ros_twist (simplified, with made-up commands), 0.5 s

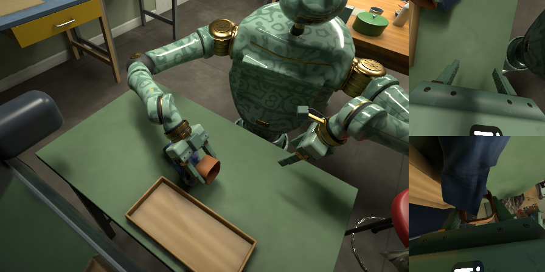R 572 -79 930, 14 74 -66, -98 19 0, 65. L 440 106 976, -7 -42 -90, -98 19 -1, 77. Base. Camera 920 29 1505, -61 -23 -76, -42 90 7

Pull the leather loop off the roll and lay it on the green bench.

right_twist: {linear: {x: 0.198, y: 0.037, z: 0.000}, angular: {x: 0.01, y: -0.01, z: 0.01}}
right_gripper: {position: 0.056}
left_twist: {linear: {x: 0.000, y: 0.000, z: 0.000}, angular: {x: 0.00, y: 0.00, z: 0.00}}
left_gripper: {position: 0.077}
cmd_vel: {linear: {x: 0.000, y: 0.000}, angular: {z: -0.002}}
